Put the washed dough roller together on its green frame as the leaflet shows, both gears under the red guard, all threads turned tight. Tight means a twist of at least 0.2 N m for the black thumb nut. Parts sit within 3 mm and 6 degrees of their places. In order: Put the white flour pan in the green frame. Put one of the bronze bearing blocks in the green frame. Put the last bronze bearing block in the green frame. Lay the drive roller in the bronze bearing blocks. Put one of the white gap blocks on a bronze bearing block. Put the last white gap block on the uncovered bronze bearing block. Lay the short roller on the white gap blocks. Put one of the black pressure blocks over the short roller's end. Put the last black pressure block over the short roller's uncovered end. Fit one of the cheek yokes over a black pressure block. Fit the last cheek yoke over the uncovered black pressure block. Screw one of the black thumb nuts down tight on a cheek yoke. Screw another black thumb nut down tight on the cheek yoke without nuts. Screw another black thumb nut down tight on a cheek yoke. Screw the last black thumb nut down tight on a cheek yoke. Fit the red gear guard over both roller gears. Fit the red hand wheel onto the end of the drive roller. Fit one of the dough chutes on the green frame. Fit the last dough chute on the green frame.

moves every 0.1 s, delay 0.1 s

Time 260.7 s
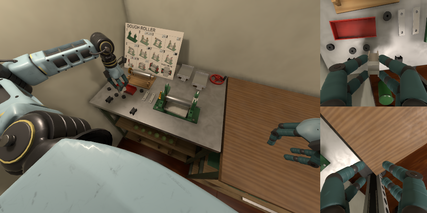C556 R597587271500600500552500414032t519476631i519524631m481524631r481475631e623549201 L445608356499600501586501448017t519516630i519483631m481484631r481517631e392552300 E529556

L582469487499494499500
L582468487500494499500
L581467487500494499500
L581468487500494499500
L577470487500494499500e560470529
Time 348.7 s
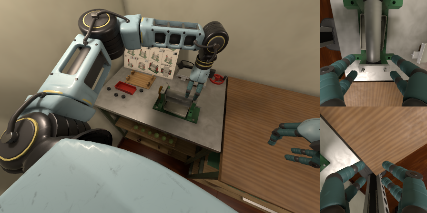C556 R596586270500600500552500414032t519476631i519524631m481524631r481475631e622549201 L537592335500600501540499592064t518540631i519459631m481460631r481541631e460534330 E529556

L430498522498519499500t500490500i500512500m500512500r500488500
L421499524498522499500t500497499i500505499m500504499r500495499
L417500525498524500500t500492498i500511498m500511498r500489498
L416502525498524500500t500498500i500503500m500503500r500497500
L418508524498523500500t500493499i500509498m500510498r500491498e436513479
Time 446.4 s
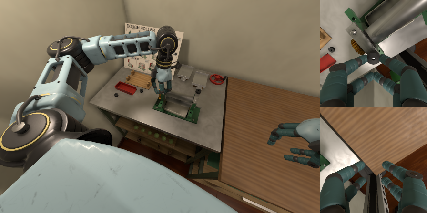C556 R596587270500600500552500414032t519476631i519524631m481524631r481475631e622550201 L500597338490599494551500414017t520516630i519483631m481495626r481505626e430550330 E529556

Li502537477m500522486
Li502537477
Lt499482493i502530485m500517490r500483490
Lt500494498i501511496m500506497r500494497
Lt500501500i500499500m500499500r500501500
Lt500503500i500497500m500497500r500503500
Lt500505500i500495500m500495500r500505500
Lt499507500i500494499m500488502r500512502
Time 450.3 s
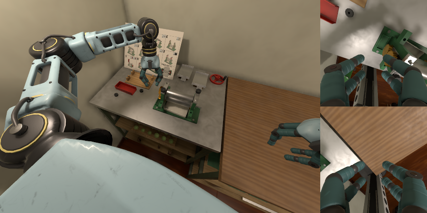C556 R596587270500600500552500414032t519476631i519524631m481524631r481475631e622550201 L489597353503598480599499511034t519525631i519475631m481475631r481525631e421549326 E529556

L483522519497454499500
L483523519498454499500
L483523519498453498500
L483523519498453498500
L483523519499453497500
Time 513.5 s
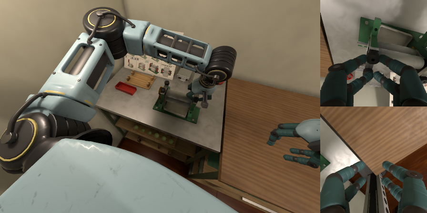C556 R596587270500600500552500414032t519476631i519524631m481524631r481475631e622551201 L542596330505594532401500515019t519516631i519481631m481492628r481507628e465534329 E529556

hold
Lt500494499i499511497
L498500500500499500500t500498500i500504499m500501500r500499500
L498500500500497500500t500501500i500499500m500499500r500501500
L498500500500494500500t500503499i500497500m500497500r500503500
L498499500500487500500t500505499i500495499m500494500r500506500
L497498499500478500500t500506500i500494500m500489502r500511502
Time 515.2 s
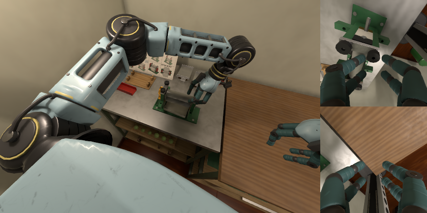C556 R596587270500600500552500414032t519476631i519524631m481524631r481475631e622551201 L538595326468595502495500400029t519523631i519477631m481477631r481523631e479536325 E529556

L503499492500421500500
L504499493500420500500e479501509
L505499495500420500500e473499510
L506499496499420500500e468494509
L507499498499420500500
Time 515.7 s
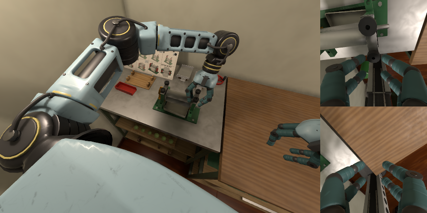C556 R596587270500600500552500414032t519476631i519524631m481524631r481475631e622551201 L540595322484595473586500449029t519523631i519477631m481477631r481523631e472537328 E529556

L507499500499420500500
L507499502499420500500
L506499503499420499500
L505499505499420499500
L503499506499420499500e480471493
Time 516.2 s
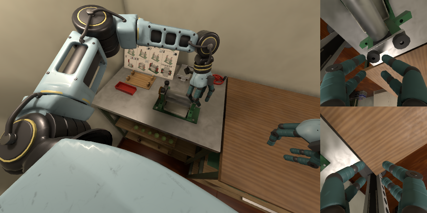C556 R596587270500600500552500414032t519476631i519524631m481524631r481475631e622551201 L544595323520595475578500563029t519523631i519477631m481477631r481523631e459533330 E529556

L502499506499420499500
L501499507499420499500
L499500507500420499500
L497500507500420499500
L495501507500420500500e532461470
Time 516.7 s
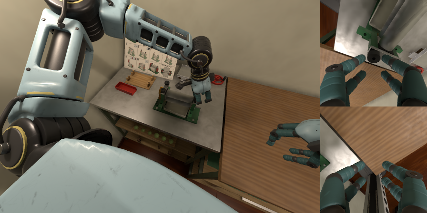C556 R596588270500600500552500414032t519476631i519524631m481524631r481475631e622551201 L546596326532595503491500600029t519523631i519477631m481477631r481523631e455520326 E529556

L494501507500424499500e537468470
L494501505500444499500
L496500503501467499500
hold
hold
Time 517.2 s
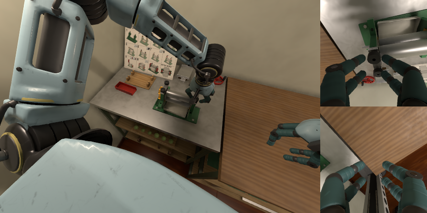C556 R596587270500600500552500414032t519476631i519524631m481524631r481475631e622551201 L544596329518595527416500554029t519523631i519477631m481477631r481523631e466508316 E529556

L498500500500499500500
hold
Lt500496500i500505500m500505500r500495500
L499499499500502500500
L499499498500503501500t500496500i500505500m500505500r500495500
L499499498500506501500t499500500i500501500r500498500
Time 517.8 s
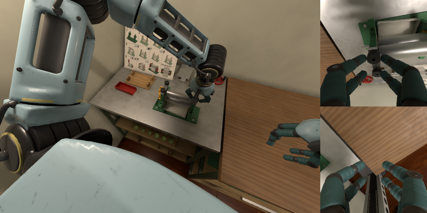C556 R596587270500600500552500414032t519476631i519524631m481524631r481475631e622551201 L544596329517595528415500552026t519521631i519479631m481479631r481521631e467508316 E529556

L499500498500509500500t500488496i500519493m500518493r500482493
L500500498500516500500t500476489i500536480m500534480r500466480
L500499498500525500500t500468482i500545468m500541469r500459469
L502499496500542500500t500471484i500541471m500528479r500472479
L503499494500559500500t500474488i500537477m500523485r500477485
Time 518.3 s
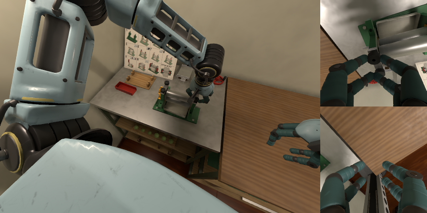C556 R596587270500600500552500414032t519476631i519524631m481524631r481475631e622551201 L544596329520595525422500562019t519518630i519483631m481495626r481505626e464509317 E529556

L503499493500571499500t500474487i500539475m500525483r500475483
L502499492500577499500i500538476m500524484
L500499491500580499500t499475488i500537477r500476484
L499499491500581499500i500536478m500523485r500477485
L497499491500581499500t499476489i500535479m500522486
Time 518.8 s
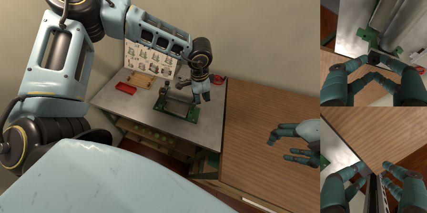C557 R596587270500600500552500414032t519476631i519524631m481524631r481475631e623551200 L546596325531595499505500600017t519517630i519484630m481495626r481505626e455522326 E529556

L495499491499581499500r500478486
L494499492499581499500t500477490i500534480m500521487e525525504
L493499493499581499500i500534481r500479487e532519500
L492499494499581499500t500478490i500533481m500520487r500480487
L491499496499581500500t499479491i500533482m500519488r500480488
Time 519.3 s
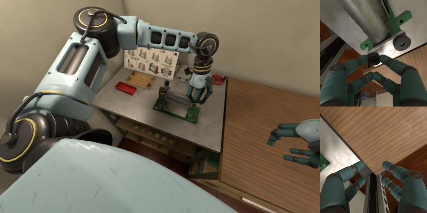C557 R596587270500600500552500414032t519476631i519524631m481524631r481475631e622551200 L543596322513595471591500541018t519517630i519483630m481495626r481505626e460534330 E529556

L490499498499581500500i500532483m500518489r500481489
L490499500499581500500t499480491i500531483r500482489
L491499501500581501500
L492499503500581501500e526499489
L493499504500581501500t500480492i500531484m500517490e521495490
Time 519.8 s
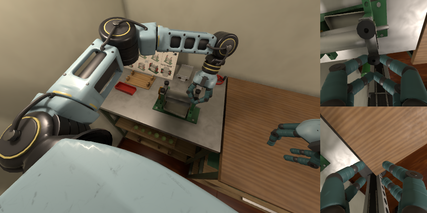C557 R596587270500600500552500414032t519476631i519524631m481524631r481475631e622551200 L539596322483595473584499446018t519517630i519483631m481495626r481505627e473538327 E529556

L494499505500580501500r500483490e514492492
L496499506500580501500
L497499507500581501500t499481492i500531484
L499499507500581501500i500530484m500516491
L501499507501581500500t499482493i500530485r500484491
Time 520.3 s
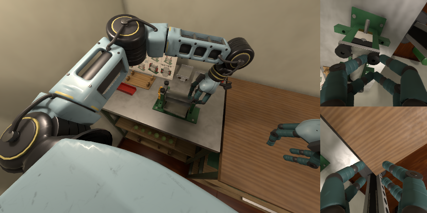C556 R596588270500600500552500414032t519476631i519524631m481524631r481475631e622551201 L538596326468595503491500400018t519517630i519483631m481495627r481505627e478536325 E529556

L503499506501581500500t500483493i500529485m500515492r500485491
L504499505501580500500r500485492
L505499504501576501500i500528486m500514492r500486492
L505499502501569501500
L503499501501549501500t499484494m500513493
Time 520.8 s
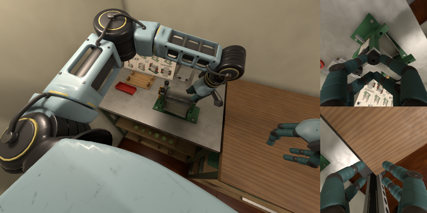C556 R596587271500600500552500414032t519476631i519524631m481524631r481475631e622551201 L541596329492595531404500473018t519517630i519483631m481495627r481505627e471534328 E529556

hold
L500499501500511500500
Li500527487r500487493
hold
hold
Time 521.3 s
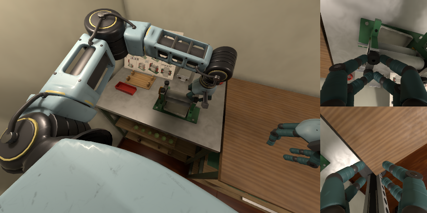C556 R596587271500600500552500414032t519476631i519524631m481524631r481475631e622551201 L542596329505595532401500515018t519517630i519483631m481495627r481505627e466534330 E529556

L499500500t500484494i500526487m500512493r500488493
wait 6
Lm500511493r500489493
Lt499485495i500525489m500510494r500489494
Lt500493498i500512496m500504498r500496498
L499499501t500501500i500499500m500498500r500502500
L498499502500498500500t500502500i500498500m500495501r500505501
L498499501500496500500t500504500i500496500m500494501r500506501
L497499501500490500500i500496499m500495500r500505500
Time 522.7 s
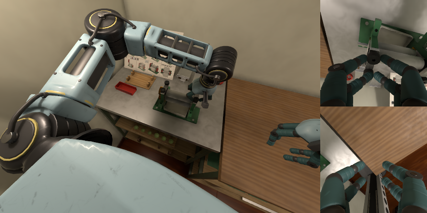C556 R596587270500600500552500414032t519476631i519524631m481524631r481475631e622551201 L542596330504595532401500514024t519520631i519480631m481491627r481509627e466534329 E529556

L497498500500483500500i500497500m500497500
L495497499500468500500t500500499i500499500m500494501r500507501
L493497498500449500500t499500500m500492502r500509502
L492497497500434500500m500491503r500509503
L491498495500425500500t500501501m500493503
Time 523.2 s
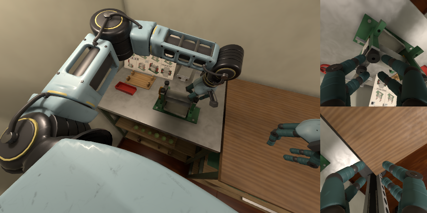C556 R596587270500600500552500414032t519476631i519524631m481524631r481475631e622551201 L541596330495595531401500484028t519522630i519477631m481484628r481516628e470534328 E529556

L492499494501422500500m500495502r500504502
L493499492501421500500i500499500m500498501
L495499491501421500500
L496499491500421500500m500499500e508506498
L498500491500421500500
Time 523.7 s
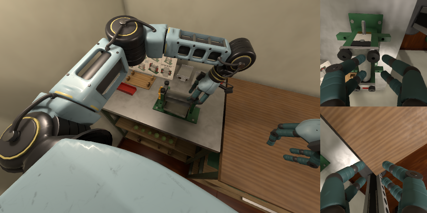C556 R596587270500600500552500414032t519476631i519524631m481524631r481475631e622551201 L538595326469595508476500403030t519523631i519477631m481478631r481523631e478537326 E529556

L500499491500421501500
L502499492500421501500
L503499493500421500500
L505500494500421500500
L506500495500420500500e469498510
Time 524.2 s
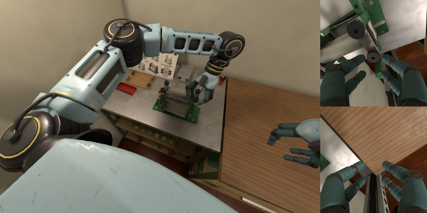C556 R596587270500600500552500414032t519476631i519524631m481524631r481475631e622551201 L539595323476595479567500425030t519523631i519477631m481477631r481523631e475539327 E529556

L506499497499420500500e466494509
L507499499499420500500
L507499501499421499500
L507499503499421499500
L505499504499421499500
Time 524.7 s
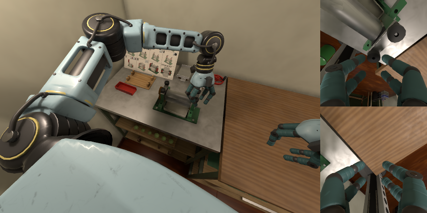C556 R596587270500600500552500414032t519476631i519524631m481524631r481475631e622551201 L543596322511595471594500535030t519523631i519477631m481477631r481523631e462537330 E529556

L504499505499420499500e477474495
L503498506499420499500
L502498507499420499500
L500499507499421499500
L498501507499421499500
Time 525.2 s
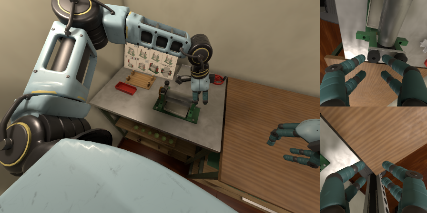C556 R596587270500600500552500414032t519476631i519524631m481524631r481475631e622551201 L546595325531595493523499597030t519523631i519477631m481477631r481523631e454526328 E529556

L496502507500421500500
L494502507500421500500
L494501506501435500500
L496500504501458499500
hold
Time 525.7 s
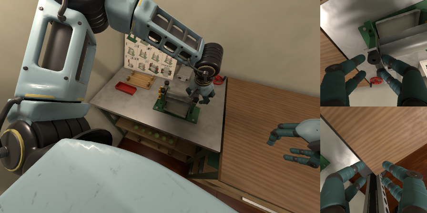C556 R596587270500600500552500414032t519476631i519524631m481524631r481475631e622551201 L544596329520595525422500563030t519523631i519477631m481477631r481523631e462514321 E529556

hold
hold
L498500499
hold
Lt500498500i500501500m500501500r500499500
L499499499500501500500t500495500i500505500m500505500r500495500
